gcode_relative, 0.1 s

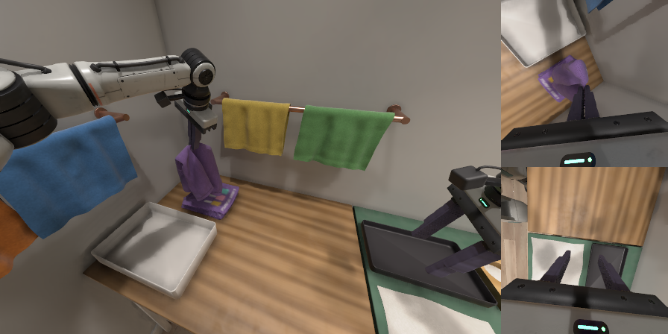R 407 -317 1013, 10 7 -99, 98 -17 9, 69. L 632 297 1089, 27 34 -90, 44 79 43, 4. Base. Head 10 35. Camera 157 16 1358, 81 14 -57, 18 -98 0

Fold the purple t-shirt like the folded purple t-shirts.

T2 G91 G1 X5.2 Y7.3 Z-0.8 A0.1 B-1.2 C2.1 S0.0
